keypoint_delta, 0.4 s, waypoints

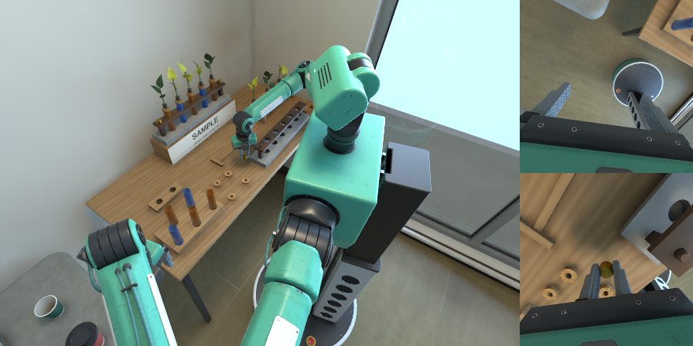R -72 920 925, -1 100 0, 96 1 27, 20. L -240 630 212, 0 100 0, 35 0 94, 110. Base. Camera 1852, 0 75 66, 100 0 0

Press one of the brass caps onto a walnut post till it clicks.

R558433532520499502480499496 L501500500499500500499500500 B500500500
